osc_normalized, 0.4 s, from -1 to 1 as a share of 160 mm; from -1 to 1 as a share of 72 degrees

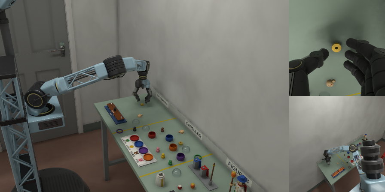R 802 128 60, 0 0 -100, 92 -40 0, 37, tips 0 -31 176, 30 29 178, 0 29 178, -30 29 178. Base. Camera 14 -1658 1138, 36 80 -47, 92 -40 2

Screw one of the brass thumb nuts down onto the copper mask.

[0.006, 0.000, -0.189, 0.000, 0.000, 0.000, 0.52, 0.000, 0.000, 0.000, 0.000, 0.000, 0.000, 0.000, 0.000, 0.000, 0.000, 0.000, 0.000, 0.000, 0.000, 0.000]
